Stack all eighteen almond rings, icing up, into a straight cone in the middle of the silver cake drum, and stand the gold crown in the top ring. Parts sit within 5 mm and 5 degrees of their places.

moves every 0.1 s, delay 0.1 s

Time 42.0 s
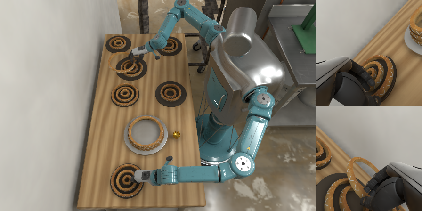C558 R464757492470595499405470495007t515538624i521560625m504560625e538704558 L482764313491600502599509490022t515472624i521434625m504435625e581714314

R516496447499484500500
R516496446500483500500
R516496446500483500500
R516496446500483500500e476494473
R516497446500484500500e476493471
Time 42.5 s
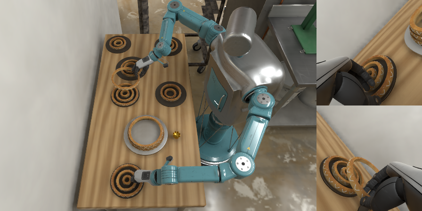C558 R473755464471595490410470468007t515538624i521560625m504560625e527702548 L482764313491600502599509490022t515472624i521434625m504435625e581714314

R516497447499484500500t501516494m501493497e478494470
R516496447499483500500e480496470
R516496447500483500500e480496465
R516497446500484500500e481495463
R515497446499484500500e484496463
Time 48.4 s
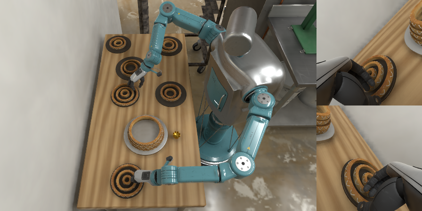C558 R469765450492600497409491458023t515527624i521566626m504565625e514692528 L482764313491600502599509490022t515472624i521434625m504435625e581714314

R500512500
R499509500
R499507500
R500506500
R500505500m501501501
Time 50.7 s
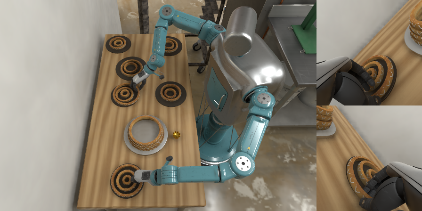C558 R470770451485599493410483460008t515536624i521558625m504560625e514698531 L482764313491600502599509490022t515472624i521434625m504435625e581714314

R500492500498500505500e502498504
R501486501497500507500
R501482501496500509500
R502481498496499508500
R504481493497497505500
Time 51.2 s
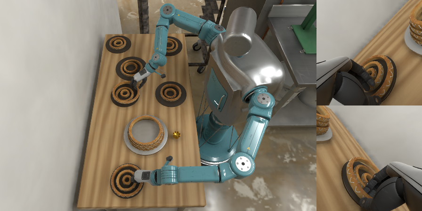C558 R470765451476597490412474461008t515536624i521558625m504560625e516698533 L482764313491600502599509490022t515472624i521434625m504435625e581714314

R507479483499494502500
R512477469500490501500e494484486
R517478458500486500500e491481477
R519481452500484500500e490483472
R520485449500483500500e489488467
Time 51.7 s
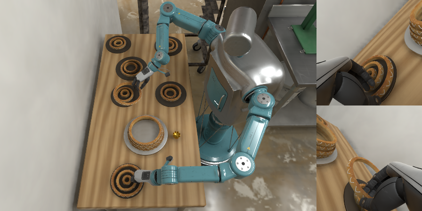C558 R475755439474595484419469450008t515536624i521558625m504560625e514693529 L482764313491600502599509490022t515472624i521434625m504435625e581714314

R521489447500483500500e489490464
R521495447500483500500e490494462
R521496446500483500500e492494460
R521499448500483500500e493498460
R520501451499484500500e496497462
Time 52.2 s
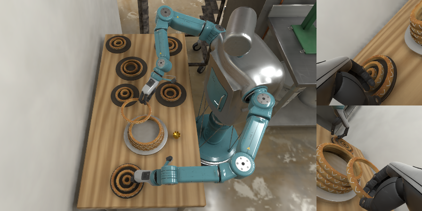C558 R485750411480595477438470427008t515536624i521558625m504560625e509687510 L482764313491600502599509490022t515472624i521434625m504435625e581714314

R515503460499487500500e498499468
R511502472499491500500e499502478
R507505485500494500500
R502503494
hold
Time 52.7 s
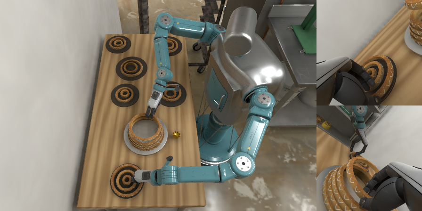C558 R493751393485595474455470416008t515536624i521558625m504560625e507687495 L482764313491600502599509490022t515472624i521434625m504435625e581714314

hold
hold
R499502500502500498500 L500506500499499500500
R499504499505500497500 L500511499
R499505498507500497500t502515495m500494497 L500513499
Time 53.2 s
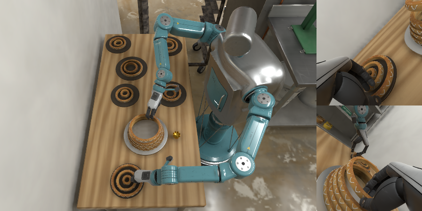C558 R493752393486596475455471416008t515536624i521558625m504560625e508687494 L482765313491600501599509490022t515472624i521434625m504435625e581714314

R499505498508500496500 L499510499
R498504499509500496500 L499508500
R498502499510501495500e508485480 L499506500
R499502498510501495500e505493485 L500505500
R499502498510500495500e501503488 Lm500499500
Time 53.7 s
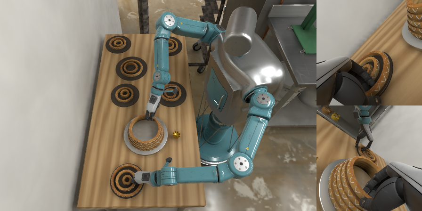C558 R492754393494599489453488413008t515536624i521558625m504560625e511679485 L481770313491600501599509491022t515472624i521434625m504435625e580716314

R499502498509500495500 Lm500498501
R500503498507500496500e498510492
R500501499504500498500t502517494i500490497m500497499
hold
hold
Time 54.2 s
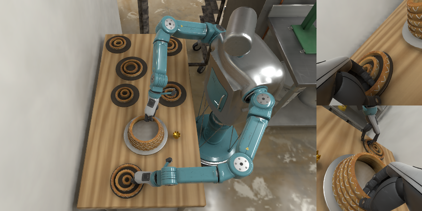C558 R493755392501600503452503412008t515535624i521557625m504558624e511681481 L481770313490600501599510491022t515472624i521434625m504435625e580717314

hold
Lm501498501
Rt501513495i499493497m500498499 Lt500497500i500502500m500502500
Rt500504499i500498499m500499500 L502502499500500502500t500495500i500505500m500505500
R499499500t500499500i500501500m500501500 L504502499500500504500
Rt500499500i500501500m500502500 L506502499501500505500t500496500i500505500m500505500
R500498500t500499500i500502500m500502500 L505501500501500504500t500496500i500505500m500499500
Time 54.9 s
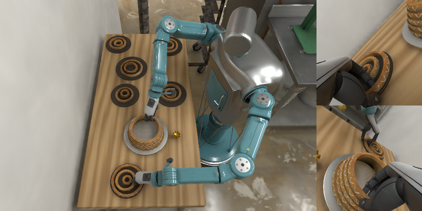C558 R492755393501600503452503412010t515533624i522558625m504559624e511681481 L482770313488599500599512491015t515468624i521438625m504438625e582717313

R500490500t500498500i500503500m500503500 Lt500497500i500505500
R500482501t500495500i500507500m500505500 Lt500501500i500501500m500501500
R498476509500503500500m500504501 Lt501495498i500505498m500504499
R496475520500506500500 Lt501488496i499509496m500507498
R494478534500511500500m500501501e506477529 Lt502484494i499512495m500507497
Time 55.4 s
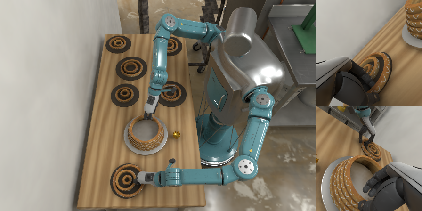C558 R492749394501600503451503413020t515529624i522564625m504564624e511678483 L483770313484599501598516491010t515465624i521441626m504439625e585717312

R492483545500515501500
R491488552500517501500 Lt502484494
R490492554500518501500 L500500500500500501500
R489496555500519500500e510490542 L500496500500500503500
R490499555500519500500e511493540 L501490500500500506500
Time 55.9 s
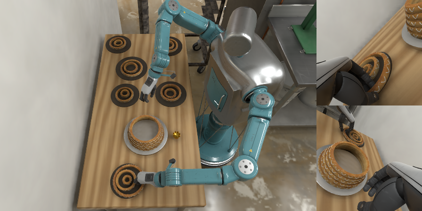C558 R488740417500600502430501428023t515528624i522565625m504565625e515669502 L483770313484599501598516491007t515463623i521442625m504441625e585718312

R490501554500518501500e509502542 L501485500501500509500
R490502555500518501500e507513544 L502483500501501509500
R490505555500518501500e507520545 L502481502501502507500
R490507554500518501500e509522543 L502478506500503505500
R490509554500518501500e511525541 L504472515500506502500
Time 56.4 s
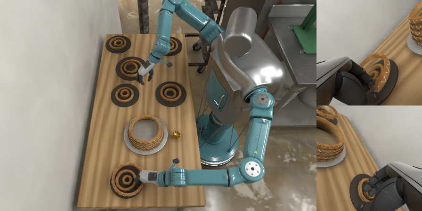C558 R483741445499600501411499455023t515528624i522565625m504565625e520672526 L483763313472596503595529490007t515463623i521442625m504441625e591717310

R490511554500518500500e513527538 L507468525500510500500
R490513553500518500500e515526535 L509469535501514500500
R491516552500518501500e516528532 L511476542501516500500
R491519551500517501500 L512485547500518500500
R491524549500516501500 L513492550500518500500
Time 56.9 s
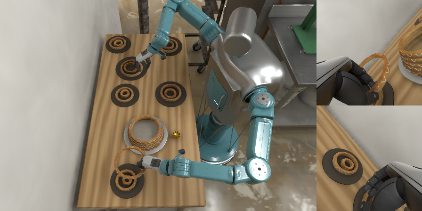C558 R478747473498600500401498486023t515528624i522565625m504565625e527686546 L487749327471595509591530472007t515463623i521442625m504441625e594712308

R492530543500515500500e514526519 L513498552500519499500e496499501
R494533534500512501500 L513500551500519499500
R496530522500507501500 L512501548501518500500
R498522510500503500500 L511502543501516500500
R499512503 L508503532501512500500
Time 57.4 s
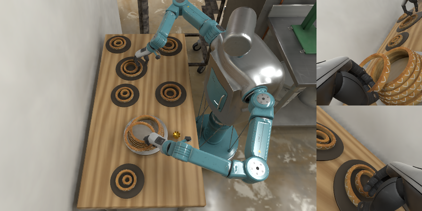C558 R475762493497600500400497509023t515528624i522565625m504565625e534698555 L494747354475595517577530444007t515463623i521442625m504441625e591713309

L506505520500507499500
L503504509500503500500
L501501503
L500500500501501500500
hold
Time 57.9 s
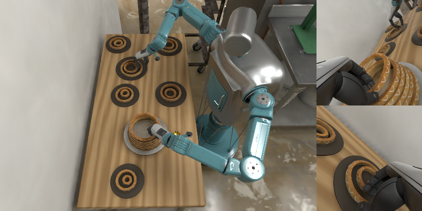C558 R474765494497600500401497510023t515528624i522565625m504565625e534699555 L497749364478595520570530435007t515463623i521442625m504441625e589714310

hold
hold
R501505499501500501500 L499501501498500498500t501485495
R502510498 L499502502496499496500
R501512499 L499503502495499494500
